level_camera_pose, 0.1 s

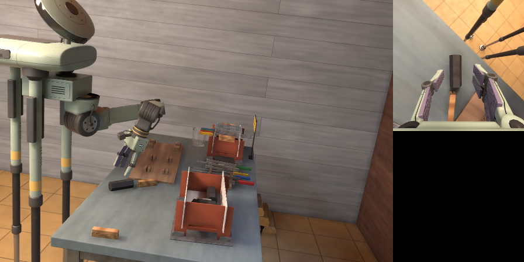R -222 569 1443, -33 94 -4, -57 -17 81, 62. Base. Camera 659, 3 26 96, 99 -11 0
R444642611467594496443483581062 B500500500

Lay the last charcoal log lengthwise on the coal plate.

R444646611466594497444483581062
